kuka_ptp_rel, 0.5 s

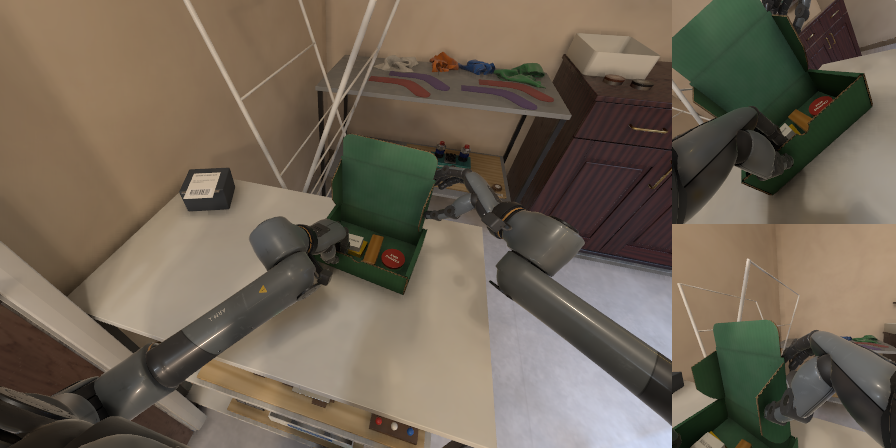R joints 34 50 -48 106 14 -16 88, 640 -28 992, 26 76 -59, 89 5 45, 63, tips 17 6 124, 27 85 125, 6 86 124, -16 86 121. L joints 4 35 -27 124 14 -61 26, 537 148 854, 20 -8 -98, -93 30 -22, 0, tips 17 -42 123, 24 -56 125, 6 -54 124, -13 -51 121. Torso joints 625. Base. Head 17 45. Camera 125 23 1383, 68 21 -70, 29 -96 0

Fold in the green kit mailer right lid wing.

R: PTP_REL {A1 -0.21, A2 -3.30, A3 -0.18, A4 -4.28, A5 4.71, A6 6.84, A7 1.27}
R: GRIP(20.4)
R: SET_thumb({thumb_x 0.8, thumb_y 27.1, thumb_z -4.0})
R: SET_index({index_x -1.7, index_y -15.9, index_z -1.9})
R: SET_middle({middle_x 0.0, middle_y -10.0, middle_z -1.0})
R: SET_ring({ring_x 1.3, ring_y -7.2, ring_z 0.0})
